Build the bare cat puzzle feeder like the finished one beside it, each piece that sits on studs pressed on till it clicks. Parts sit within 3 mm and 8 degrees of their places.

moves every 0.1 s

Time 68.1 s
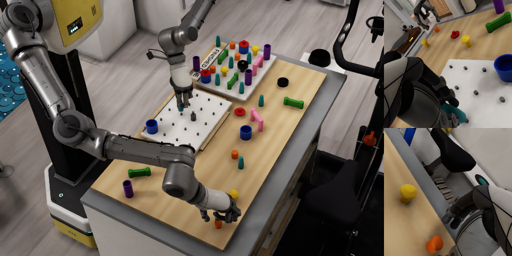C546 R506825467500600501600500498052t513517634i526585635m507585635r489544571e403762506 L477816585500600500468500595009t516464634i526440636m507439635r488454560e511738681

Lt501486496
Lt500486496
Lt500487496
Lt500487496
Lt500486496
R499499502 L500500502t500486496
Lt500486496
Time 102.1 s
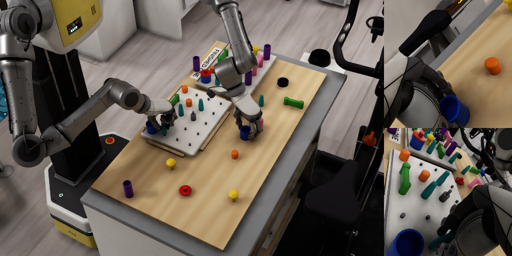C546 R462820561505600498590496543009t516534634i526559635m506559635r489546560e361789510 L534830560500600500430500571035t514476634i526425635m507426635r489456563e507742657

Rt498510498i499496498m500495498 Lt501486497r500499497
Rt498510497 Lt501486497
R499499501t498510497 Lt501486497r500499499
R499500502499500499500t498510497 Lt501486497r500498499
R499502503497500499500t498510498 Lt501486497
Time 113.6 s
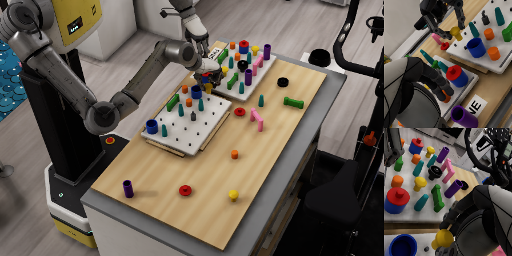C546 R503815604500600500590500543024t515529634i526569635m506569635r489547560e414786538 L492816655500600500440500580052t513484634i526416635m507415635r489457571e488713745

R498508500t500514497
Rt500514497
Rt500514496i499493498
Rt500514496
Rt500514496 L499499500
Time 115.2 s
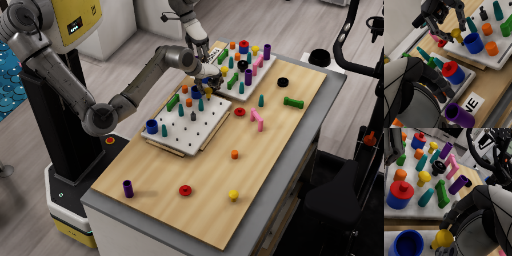C546 R503820604500600500590500543025t515528634i526569635m506569635r489547560e412788539 L492821655500600500440500580042t514478634i526421635m507420635r489457571e489718743

R499506500t499514496 L498510499t501496500i500505500m500505500
R499505500t499514496 L499505500t501496500i500505500m500505500
R498505499t499514496 Lt501496500i500505500m500505500
R498504499t499514496 Lt501495500i500505500m500505500
R499502500t499514497 Lt501495500i500505500m500505500
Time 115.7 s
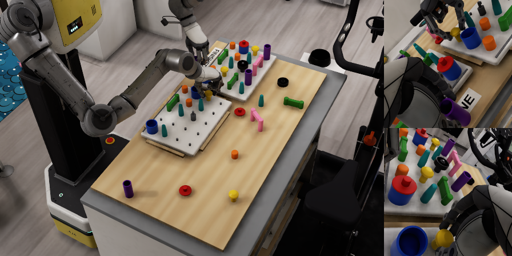C546 R502823604500600500590500543024t515529634i526569635m506570635r489547560e411789539 L492825655500600500440500580027t515472634i526429635m507428635r489457571e490720743

R499500500t499514497 Lt501495500i500505500m500505500
Rt499514497 Lt501495500i500506500m500505500
Rt499514496 Lt500501500i499500500m500502500
Rt499514496 Lt501493498i499503499m500502499
Rt498514496 Lt501487497i499505498m499504498r500500497
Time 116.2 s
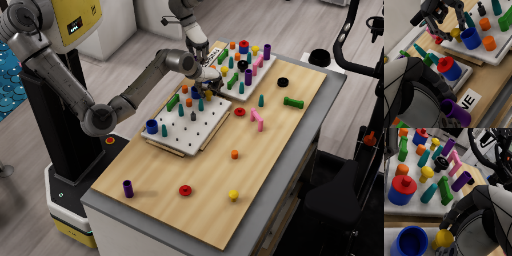C546 R503823604500600500590499543024t515529634i526569635m506569635r489547560e411789539 L492825655500600500440500580022t515471635i526432636m507432636r489457571e490720743

Rt498514496 Lt502483495i499508497m499506497
Rt498514496 Lt501485496r500500497
Rt498514496 Lt501485496i499509498m500507498r500500497
Rt498514497 Lt501485496r500500497
Rt498514497 L498499499t501485496r500500497
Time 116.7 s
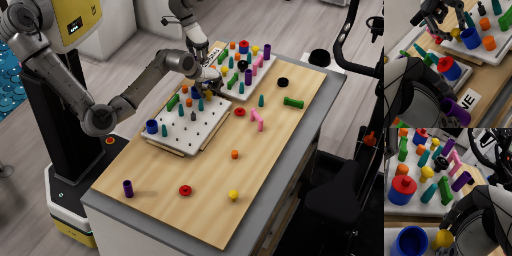C546 R503823604500600500590499543024t515529634i526569635m506569635r489547560e411789539 L492825655500600500440500580020t515468634i526432636m507433636r489457566e490720743

Rt498514497 Lt501485496m500507497r500499497
Rt498514496 L498499499t501485496r500499497
Rt498514496 Lt501485496r500499497
Rt498514496 Lt501485496r500499498
Rt498514496 Lt501485496i498508497r500499498
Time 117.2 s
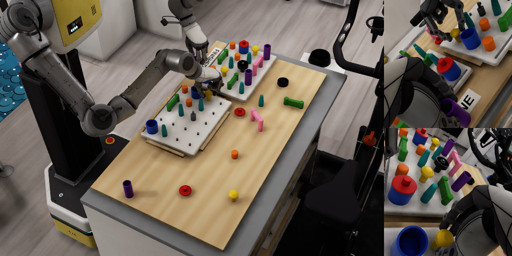C546 R503823604500600500590499543024t515529634i526569635m506569635r489547560e411789539 L492825655500600500440500580020t515469634i527433636m507433635r489455562e490720743

R499501499t500526492i498487496m500488495r500499501 Lt501485496r500499499
R498503499t502540483i497480492m500481491 Lt501485496r500499499
R498506499t503543480i497478491m499480490 Lt501485496
R498509499t503543480i497478491m499479490 Lt501485496
R498512499t503543480r500500499 Lt501485496
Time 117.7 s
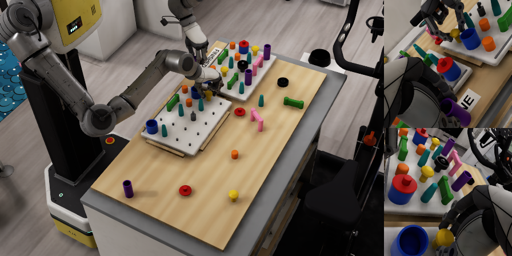C546 R502824604501600501590499543022t515530633i527568635m506569634r489546561e411790539 L492825655500600500440500580020t515469634i526433636m507433635r489454560e490720743

R497515499t505543480 Lt501485496
R497516498t505543480r500501499 Lt501485496
Rt505543480 Lt501485496
Rt505543480 Lt501485496
Rt505543480 Lt501485496
Rt505541482i495479492m498480491 Lt501485496
R498510499t502521494i497490497m499490497 Lt501485496
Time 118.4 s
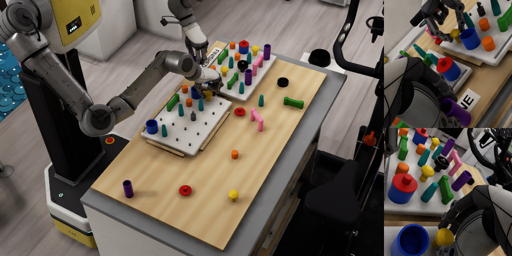C546 R503824604502600501590498543022t515530633i528568635m508569634r489547560e411790540 L492825655500600500440500580020t515469634i526433636m507433635r489454560e490721742

R499502500t500499500i500499500m500499500 Lt501485496
R499499500i500501500m501500500 Lt501485496
Rm500501500 Lt501485496
Rt500501500i500501500m500501500 L498491499t501485496
Rt500500499i500502500m500502500 L498481498t501485496
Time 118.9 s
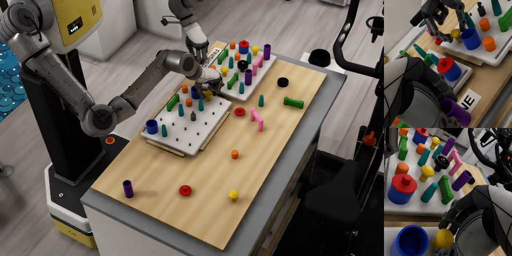C546 R503824604500600500590500543027t515527634i528570635m508571635r489547560e411790540 L492824654500600500440500580020t515469634i526433635m507433635r489454560e490720743

R498492499t500497500i500506500m500505500r500499501 L501469494t500485496
R499482498t499493500i500511500m500510500r500498505 L504460488500501500500t500485496
R502475492i499510500m499511500r500497507 L508461478500502500500t500485496
R504473484m499506500r500497507 L512468468499503500500t500485496
R508478473i498502500r500499506 L516478458499503500500t500485496
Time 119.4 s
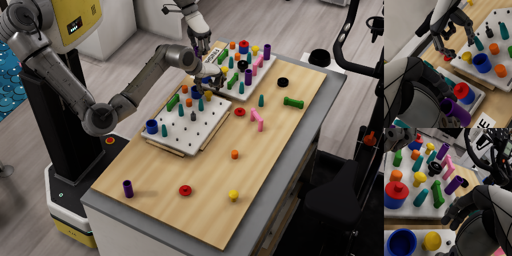C546 R503815601501600500590499543045t514520634i527581635m507582635r489544567e413786536 L495806646500600500442501581020t515469634i526433635m507433635r489454560e491711740

R512486463500501500500r500500504 L519487451499504499500t500485496
R514493455500502500500 L521495447499505499500t500485496e531509457
R515497450r500500501 L521498447499505499500t500485496e529509454
R516498447500501500500r500500501 L520501447499505499500t500485496
R516499447499502500500 L519504448498505499500t500485496
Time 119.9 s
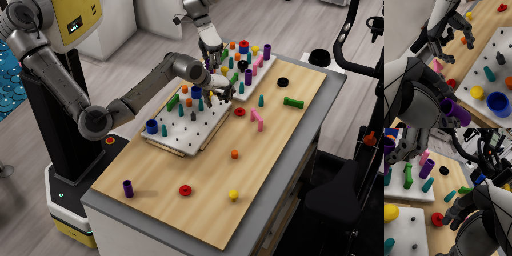C546 R511811577500600501591500541046t514520634i525582635m507582635r489543571e412778526 L506803618501600499449501586020t515469634i526433635m507433635r489454560e505715718

R516499448 L519508451498504499500t500485496
R516501448500502500500 L518514456498503499500t500485496
R516504448 L513518467499502499500t500485496
R516509449 L507520482499501499500t500485496
R514514454499501499500 L502516493499501499500t500485496
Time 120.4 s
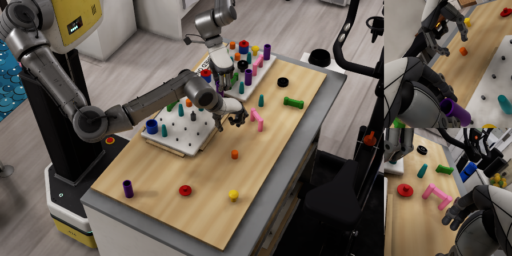C546 R519814549499600501592500539046t514520634i525582635m507582635r489544571e411771518 L513811598501600497453503588020t515469634i526433635m507433635r489454560e511723700

R511519462499502499500 L499507499t500485496
R507522473 Lt500485496
R503522485 Lt500485496
R501516494 Lt500485496
R499507499 Lt500485496
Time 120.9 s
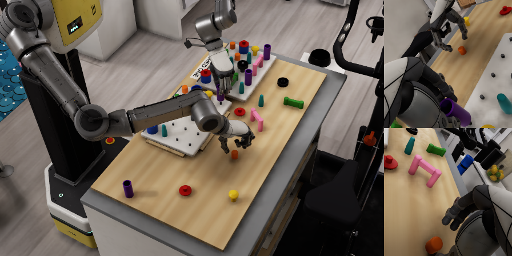C546 R523824536500600500593500537046t514520634i525582635m507582635r489544571e412771519 L514813597502600496454504589020t515469634i526433635m507433635r489454560e511725699

Lt500485496
Lt500485496
Lt500485496
Lt500485496
Lt500485496
R499499501 Lt500485496
Lt500485496
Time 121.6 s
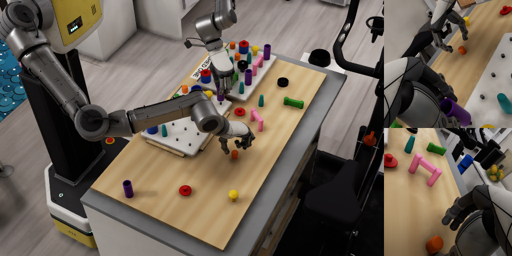C546 R523825536500600500593500537046t514520634i525582635m507582635r489544571e412771520 L514813597502600496454504589020t515469634i526433635m507433635r489454560e511725700

Lt500485496
Lt500485496
Lt500485496
R498501500t500501500i500499500m500499500 L499501500t500485496
R498508501t501504500i500496500m500496500 L499505500t500485496
R498514501 L499509500t500485496
R499515500i500496500m500496500 L499510500t500485496
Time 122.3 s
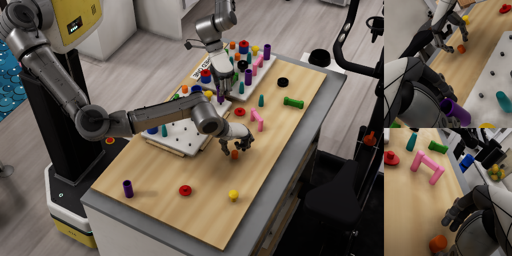C546 R523828537500600500593500537040t514522634i525578635m507579635r489544571e412772521 L514815598502600496454504589020t515469634i526433635m507433635r489454560e511726699

R499513500t500503500i500496500m500496500 L499508500t499485496
R498509501i500496501m500496501 L498506500t499485496
R498505500t500503500i500496500m500496500 L498505500t499485496
Rt500503501i500495500m500496500 L498505500t499485496
Ri500494500m500495500 L498504500t499485496
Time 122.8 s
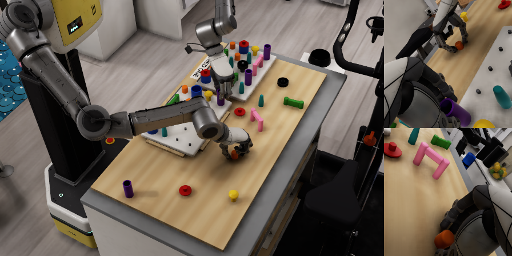C546 R523833537500600500593500537030t515526634i525572635m507573635r489544571e413774522 L514819598502600496454504589020t515469634i526433635m507433635r489454560e511729699

Rt501503500m500495500 L499502500t499485496
Rt501505500i500495500m500495500 Lt499485496
Rt501505500i500494500m500495500 Lt499485496
Rt501504500i500494500m500495500 Lt499485496
Rt500499500i500499500m500495500 Lt499485496
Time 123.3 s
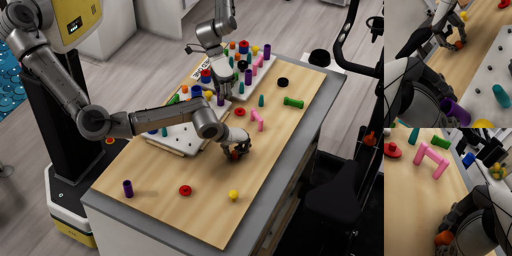C546 R523833537500600500593500537019t515530635i526565636m507566636r489544571e413774522 L514820598502600496454504589020t515469634i526433635m507433635r489454560e511729699

Rt501505499i500498499m500499499 Lt499485496
Rt501512497i499496498m500498498r500500498 Lt499485496
Rt502516496i499494498m500497498r500500497 Lt499485496
Rt501511497r500500497 Lt500480494i498510497m499509496r500500501
Rt501510497m500495498r500500497 L498502500t502468487i497516494m499514493
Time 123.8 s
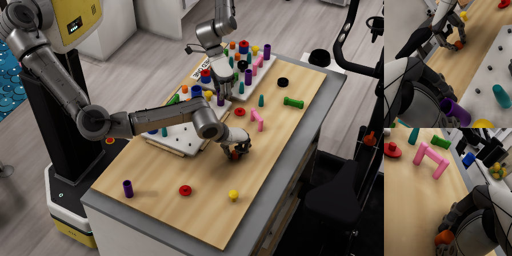C546 R523833537500600500593500537017t516532634i526565636m507566635r489544569e413774522 L514820598502600496454504589020t515469634i526433635m507433635r489454560e511729699

Rt501510498i499493498r500500497 L499505501t503461483i497520492m499517491
Rt501511498r500500497 L499507501t503462483m499518491
Rt501511497r500500497 L499510502t503462483r500500499
Rt501512497r500501497 L499513502t503462483
Rt501512497m499494498r500501497 L499515502t505462483
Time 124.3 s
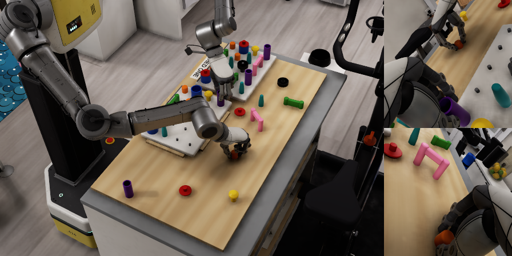C546 R523832537500600500593500537017t516532634i526564636m507565635r489544564e413774523 L514821597502600496454505589017t516467634i528434635m506434634r489454560e511730698

R500500500t501512497r500501497 Lt505462483
Rt501512497r500501498 L499513503t505462483i495519493
Rt501513497i498493498 Lt505462483m500517493
Rt501513496r500502499 Lt505462483
R499498500t501514496 L499511502t503472489i497514495m500512495
